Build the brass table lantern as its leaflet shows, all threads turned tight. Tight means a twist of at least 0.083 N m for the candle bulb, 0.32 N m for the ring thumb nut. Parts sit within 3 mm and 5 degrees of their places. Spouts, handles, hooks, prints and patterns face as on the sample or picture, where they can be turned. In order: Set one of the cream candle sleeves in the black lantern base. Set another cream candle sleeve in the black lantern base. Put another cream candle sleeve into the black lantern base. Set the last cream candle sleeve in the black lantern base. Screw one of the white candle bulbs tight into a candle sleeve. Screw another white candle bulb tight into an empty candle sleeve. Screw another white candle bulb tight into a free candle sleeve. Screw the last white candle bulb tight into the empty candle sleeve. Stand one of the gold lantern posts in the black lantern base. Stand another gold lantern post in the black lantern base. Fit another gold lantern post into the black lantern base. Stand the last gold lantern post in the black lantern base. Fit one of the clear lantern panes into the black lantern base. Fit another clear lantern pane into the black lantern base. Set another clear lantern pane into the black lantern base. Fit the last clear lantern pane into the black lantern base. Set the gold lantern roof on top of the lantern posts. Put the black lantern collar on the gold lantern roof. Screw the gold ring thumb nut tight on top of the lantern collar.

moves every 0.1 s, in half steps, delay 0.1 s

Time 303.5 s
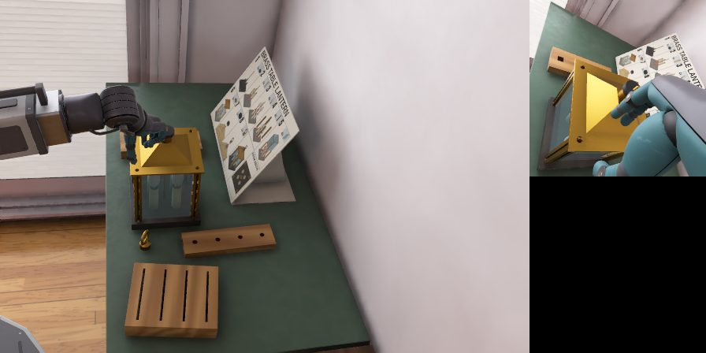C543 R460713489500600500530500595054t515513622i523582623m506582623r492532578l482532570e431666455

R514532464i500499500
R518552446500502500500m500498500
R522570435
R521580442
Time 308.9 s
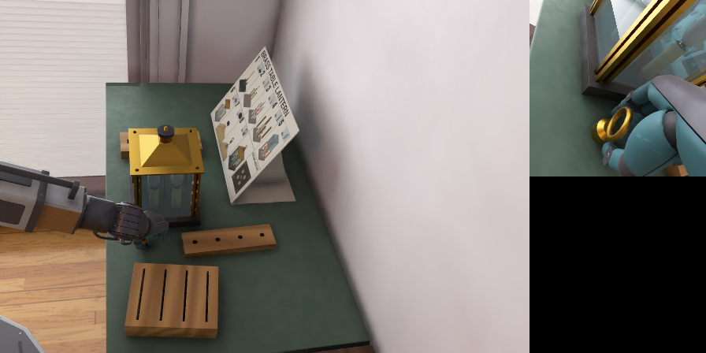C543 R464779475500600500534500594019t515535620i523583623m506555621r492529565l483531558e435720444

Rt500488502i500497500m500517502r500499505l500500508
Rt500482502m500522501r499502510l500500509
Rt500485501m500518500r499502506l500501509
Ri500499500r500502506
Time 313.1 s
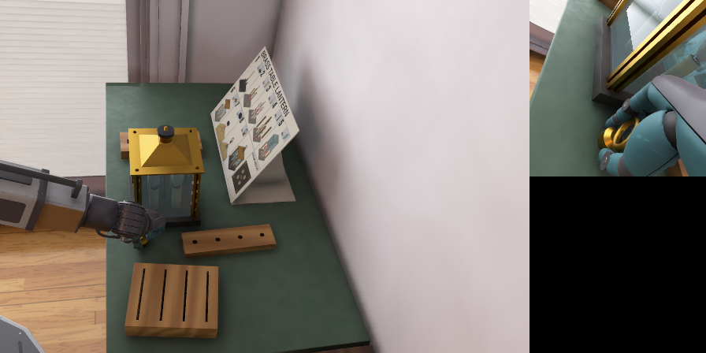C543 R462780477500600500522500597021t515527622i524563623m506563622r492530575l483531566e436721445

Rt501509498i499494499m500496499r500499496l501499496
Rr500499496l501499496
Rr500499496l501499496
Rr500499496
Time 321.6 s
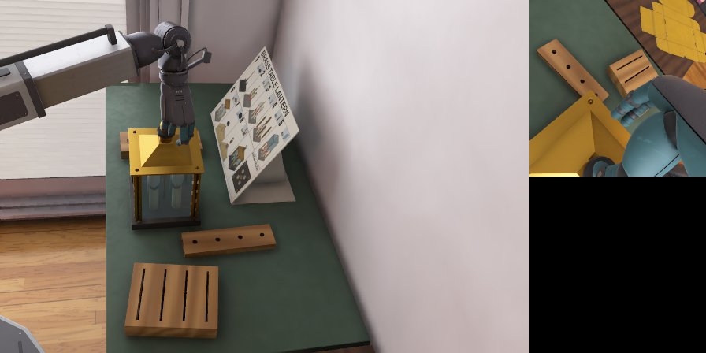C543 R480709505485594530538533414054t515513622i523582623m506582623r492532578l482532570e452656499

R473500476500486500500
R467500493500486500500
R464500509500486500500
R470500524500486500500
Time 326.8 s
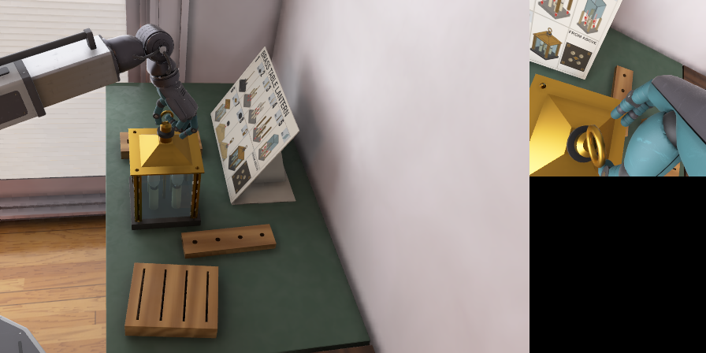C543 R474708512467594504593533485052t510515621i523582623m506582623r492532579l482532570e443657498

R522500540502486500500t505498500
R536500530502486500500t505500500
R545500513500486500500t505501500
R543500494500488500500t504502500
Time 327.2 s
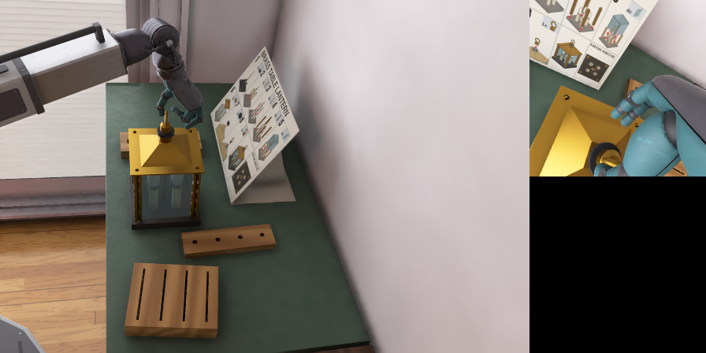C543 R479708520467594501594533496055t515511622i523582623m506582623r492532579l482532570e450656503

R535500479500488500500t501503499
R523500467500486500500t499503499
R506500460500486500500t497503499
R489500462502486500500
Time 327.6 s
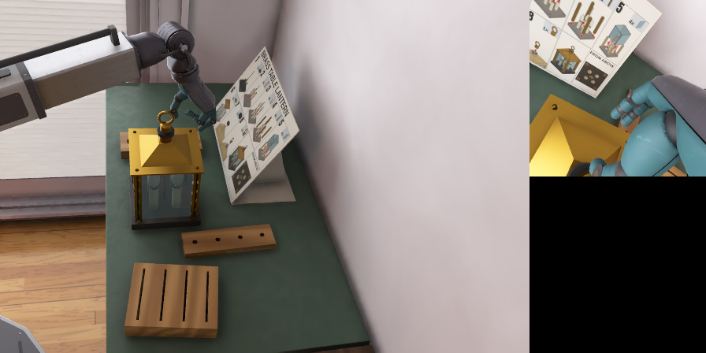C543 R485708515467594497594533505052t520515621i523582623m506582623r492532579l482532570e454656498

R474500470502486500500t495501500
R464500485500486500500t496499500
R459500504500486500500t497498500
R463500521500486500500t499497500
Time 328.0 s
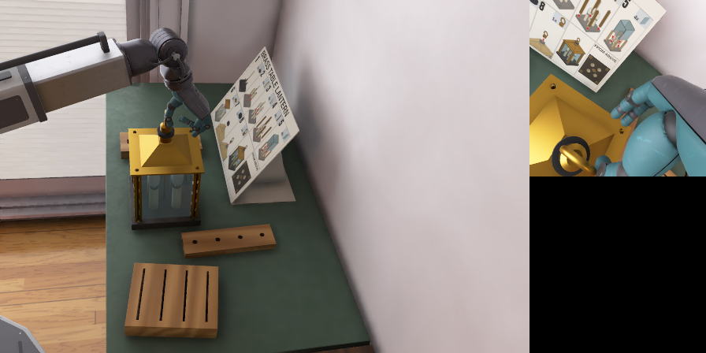C543 R479708510467594494593533515049t514518620i523582623m506582623r492532579l482532570e447657493

R474500528500488500500t500496500
R487500530500490500500t501496501
R496500528500492500500t502497501
R503500523500494502500t504498500
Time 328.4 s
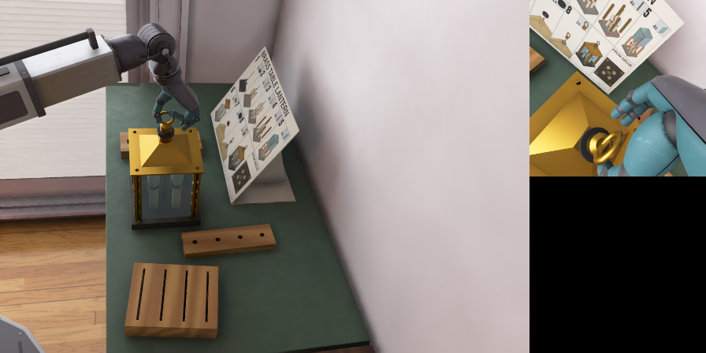C543 R474709516468594491591533524052t512515620i523582623m506582623r492532579l482532570e444657498

R506498517500496502500t505500500
R504498511500496500500
R503500505t504501500
hold
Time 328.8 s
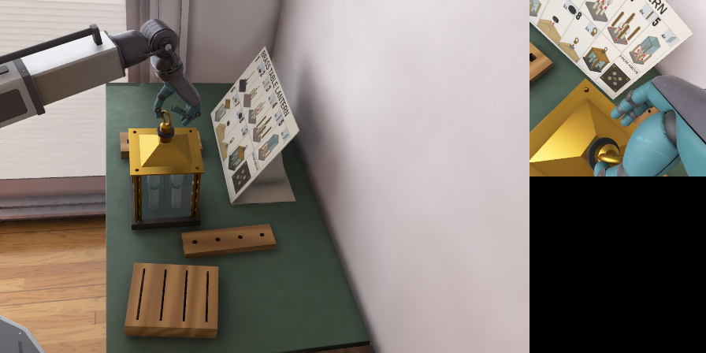C543 R474708519468594490590533527054t515513621i523582623m506582623r492532579l482532570e445656500

R502500500
hold
R504500501
R508500503t500501499
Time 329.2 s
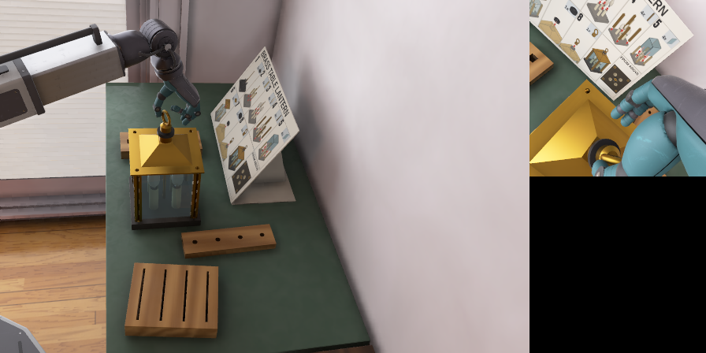C543 R474708520468594490590533527054t517513621i523582623m506582623r492532579l482532570e445656500

R509500505
R509500507
R509500507502500500500t499502500
R511500506
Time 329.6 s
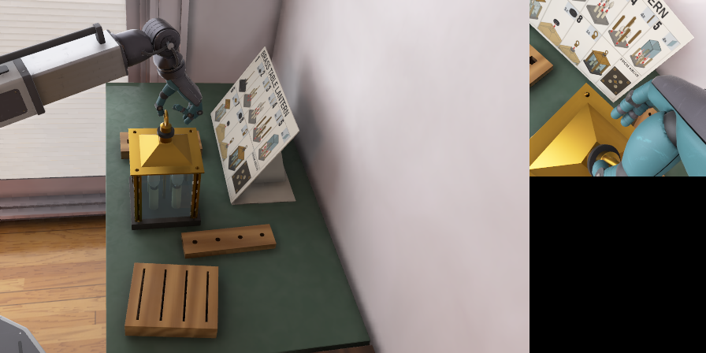C543 R476708521468594490590533527054t516513620i523582623m506582623r492532579l482532570e447656502

R512500504
R514500502
R514500502
R514500502t499501499
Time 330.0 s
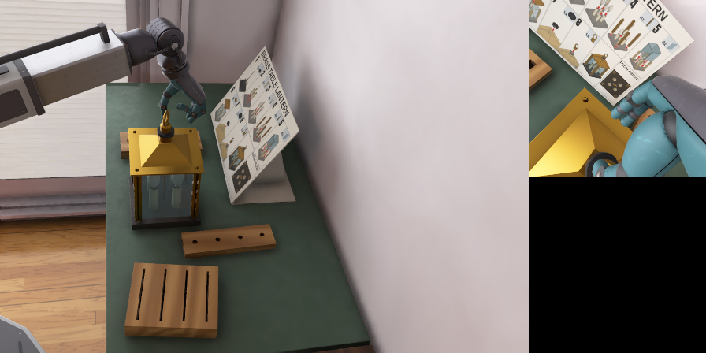C543 R478708522468594491590533527053t516514621i523582623m506582623r492532579l482532570e449656503

R514500500
R513500496t498501500
R513500496
R513500496t497501500
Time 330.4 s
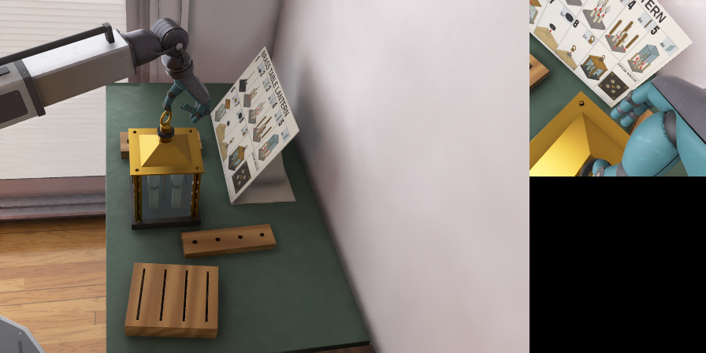C543 R481708523468594491590533527053t516514621i523582623m506582623r492532579l482532570e451656503

R513500494
R511500492
R512500490
R512500490
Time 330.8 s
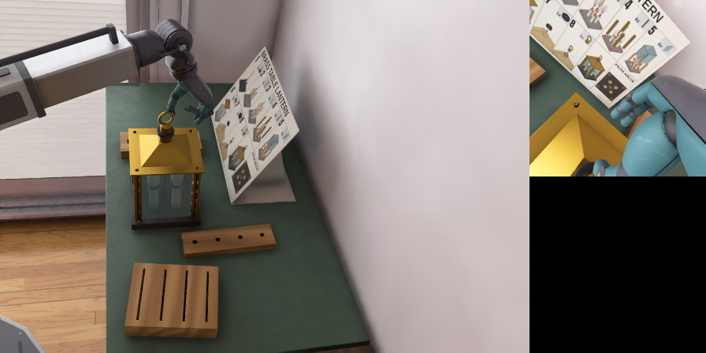C543 R483708521468594491590533527053t516514621i523582623m506582623r492532579l482532570e453656502

R510500489
R508500489
R506500489
R506500487t497501499
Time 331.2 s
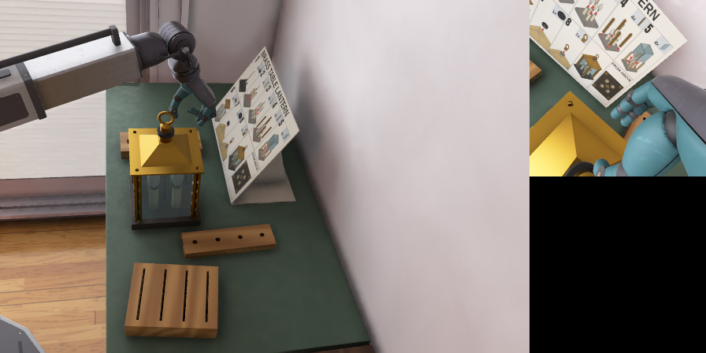C543 R484708519468594491590533527052t516515621i523582623m506582623r492532579l482532570e455656500

R506500487
R504500486t497500500
R500500486
R498500486
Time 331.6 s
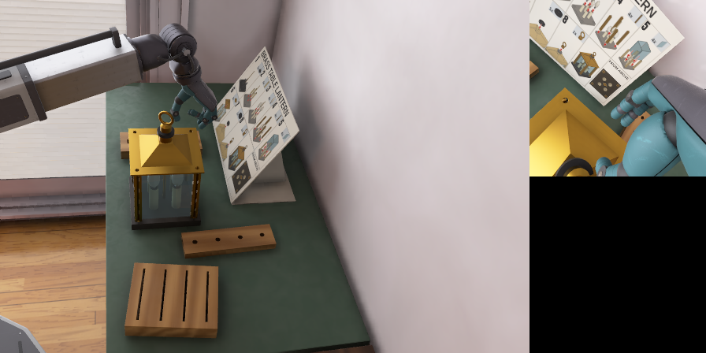C543 R485708517468594491590533527050t515517620i523582623m506582623r492532579l482532570e455656498

R498500488t498498500
R498500488t498497500
R496500487
R494500489500500500500t499496500
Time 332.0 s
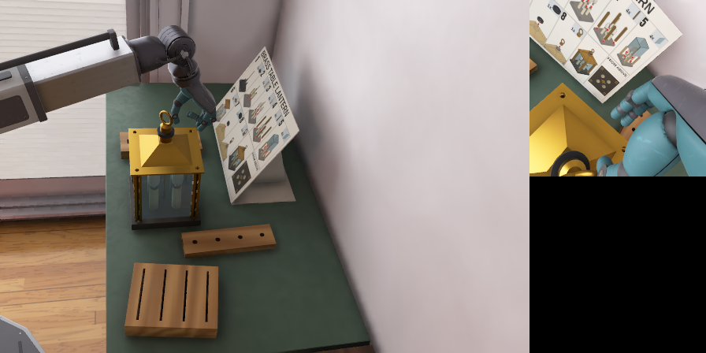C543 R484708514468594491590533527048t514518620i523582623m506582623r492532579l482532570e454656496

R493500491
R504500503t501495500
R505500507t502494501
Rt503496501
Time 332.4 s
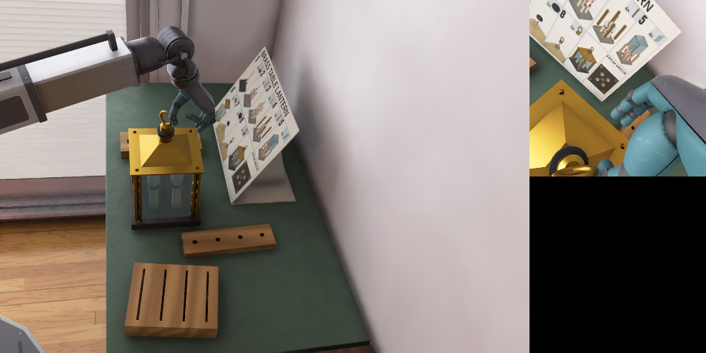C543 R484708514468594490590533527052t512515619i523582623m506582623r492532579l482532570e454656496

Rt504496501
Rt505496501
Rt506496500
R498494502
R498484502t507495500
R498468502501500494500t507495501
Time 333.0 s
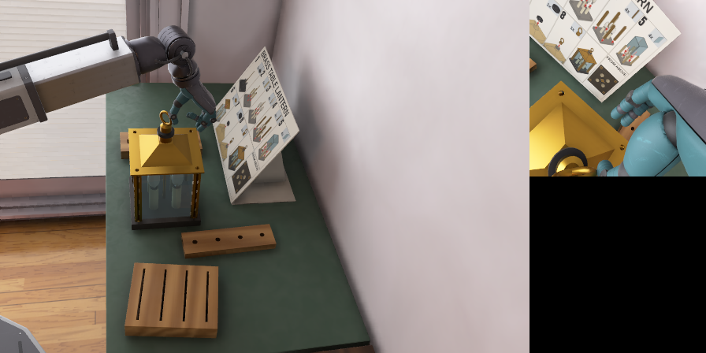C543 R484707514468594490590533527052t513514619i523582623m506582623r492532579l482532570e454655496

R498452502504500486500t507495501
R496450499507502479500
R499458496508502471500t498501501
R497470495509500469500t496503501
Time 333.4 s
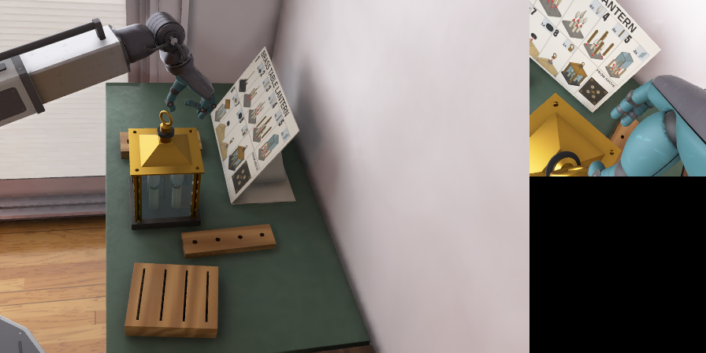C543 R484697514484598495594517528056t519510621i523582623m506582623r492532579l482532570e446649494

R496478497510500471500t496503501
R498486498507500479500
R500496498503500490500
hold
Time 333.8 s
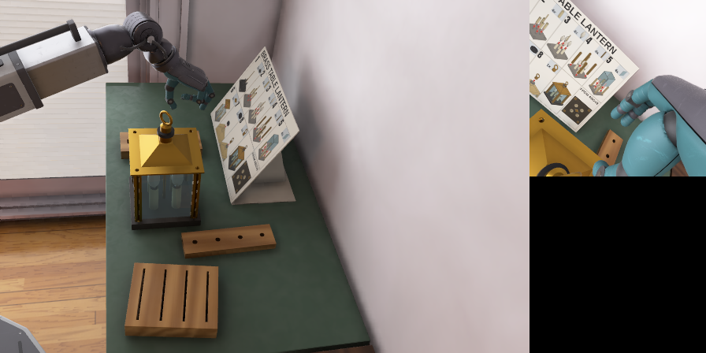C543 R484694514499600500596501529053t515513622i523582623m506582623r492532579l482532570e438650490

R502502500500500500500
R502500498
Rt500499500i500501500m500501500
Rt499494501i500507500m500504501r499501505l500500502
Rt499486501i499514498m499511501r498508523l499504513
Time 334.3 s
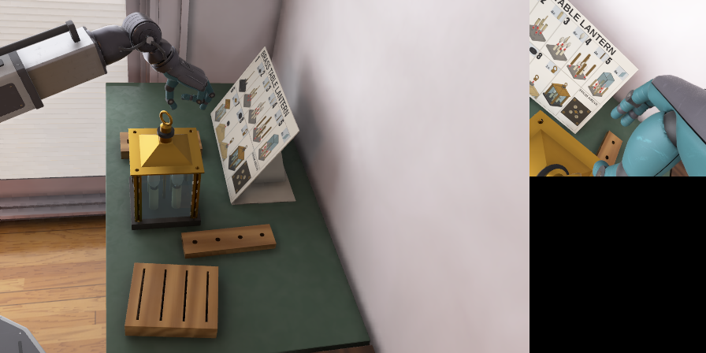C543 R484694514499600500596501529057t515512622i523584623m506583623r491532580l482532571e438650490

Rt500481501i498518497m499518501r496536541l494524531
Rt500483499i498514496m498518499r496563535l491554530
Rm499512499r498562515l492559514
Rl495540499
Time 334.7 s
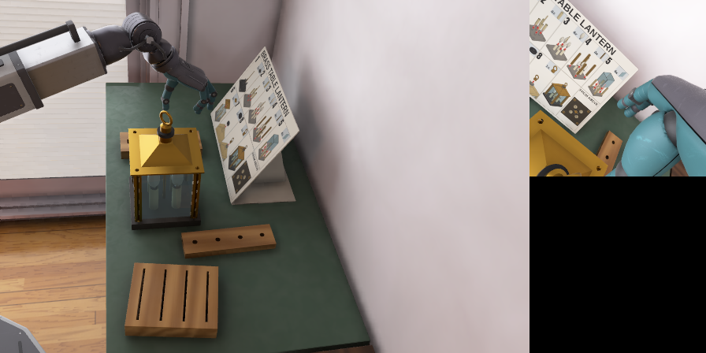C543 R484694514499600500596501529093t515491622i521602619m504603623r487590623l473581606e438650490

Rr501516496l499519493
Rl500509496
R498500500500496500500t500505500i500497501m500496500r500497500l501496502
R492502501500488500500t500508500i500494502m500493500r500493500l500491504
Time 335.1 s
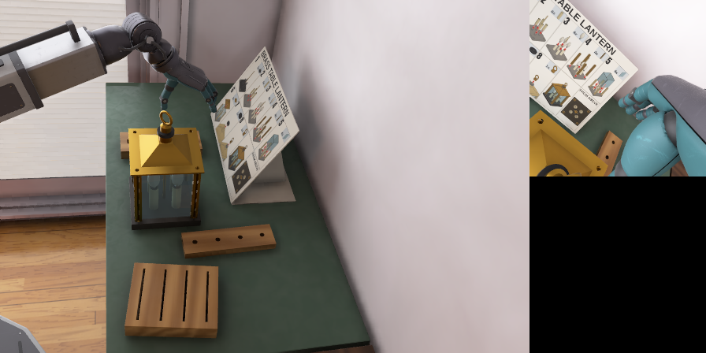C543 R484694514499600500596501530093t515491622i521603619m504604623r488604619l472599600e438650490

R488504500500484500500t500511500i500491502m500490500r500490500
R488504500500482500500t500511500i500490502m500489500r500490500l500493503
R486502502500480500500t500511500i500491502m500489500r500489500l501494502
R486502502500480500500t500511500i500493501m500489500r500489500l501493502
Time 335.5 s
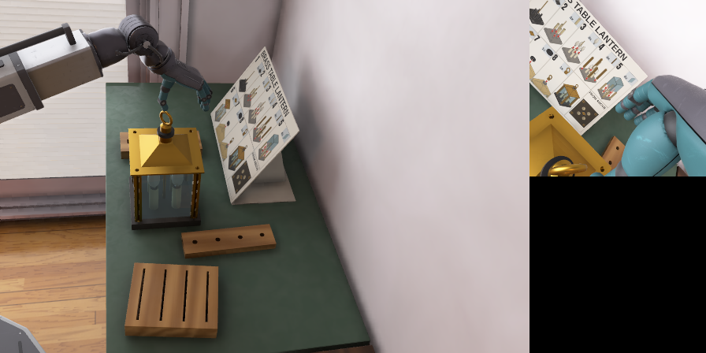C543 R480695515500600499590501543071t515505622i521591622m504591623r488591620l472588605e436651488

R486502500500480500500t500509500i500492501m500489500r500489500l500492502
R486502500500480500500t500507500i500491500m500489500r500489500l500492502
R486502500500482500500t500505500i500490500m500489500r500489500l500493502
R488502502500482500500t500505500i500489500m500489500r500489500l500492501
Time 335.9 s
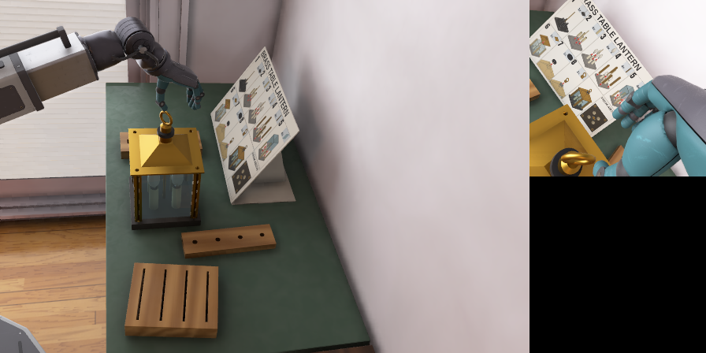C543 R477695515500600499583500556048t515515622i521580623m504576623r488576620l472578607e434651485

R488502502502480502500t500506500i500489500m500490500r500489500l500491501
R486504502502480502500t500507500i500489500m500495500r500494500
R486504502500480500500t500507500i500494500m500495500r500495500l500496500
R486502502500480500500t500508500i500494500m500496500l500499500
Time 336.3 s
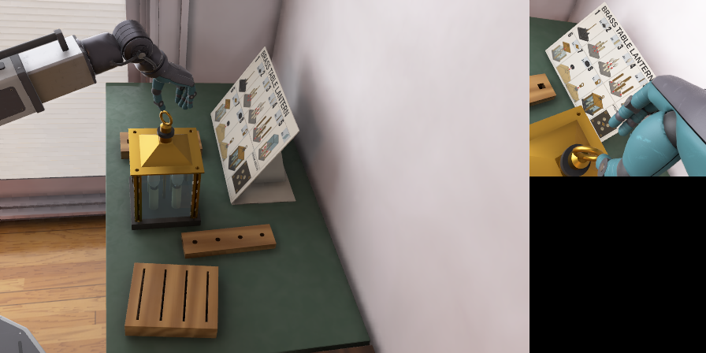C543 R473696516500600499573500568029t515523622i521567623m504567623r488566620l472569608e434652483

R486502500500480500500t500503500i500498500m500499500
R486504500500482500500t500504499i500495499m500498499l500497500
R490512501500486502500t500501500i500499500m500499500l500502500
R494524499500490502500t500504500l501499500
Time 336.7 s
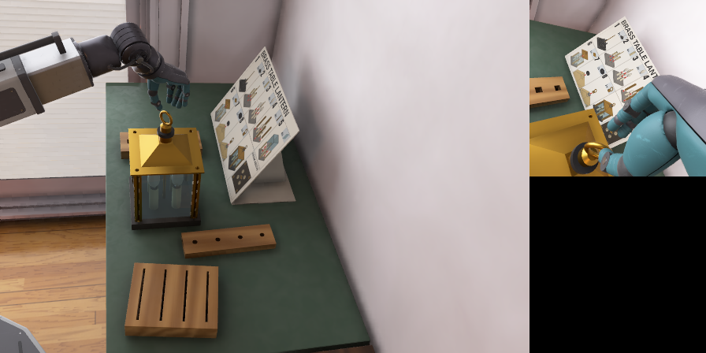C543 R470697517500600499563501577021t515528622i521562623m504564623r488564620l472568608e433653482

R498532498t500503500i500499500l501498500
R502532498t500508498i500496499m500498499
R502524500t500502500i500501500m499500500l500503500
Ri500502500l500499500
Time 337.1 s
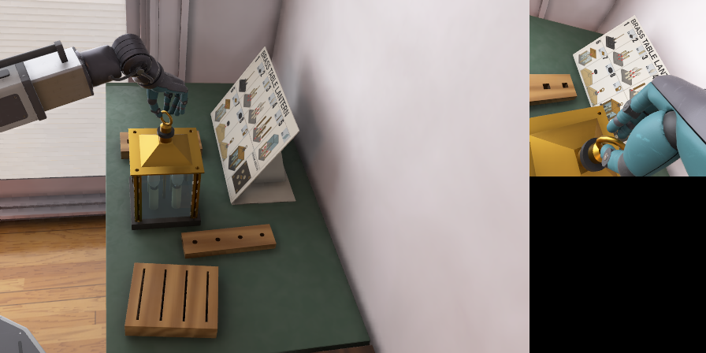C543 R469704517500600499562501579014t515533621i521561622m504563622r488564620l473567608e433658481

R502502498l500499500
hold
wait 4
R502502498
hold
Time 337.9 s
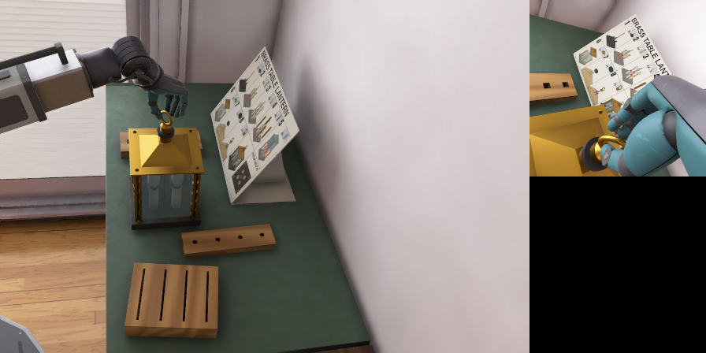C543 R469704517500600499562501579017t515532622i521563623m504564623r488564620l473566608e433658481

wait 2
Rt500503500i500499500m500496500r500496500l500491499
Rt500505500i500498500m500495500r500494500l500489499
Ri500498500m501495500r500494500l500492499
Rt500504500i500497500m500495500r500494500
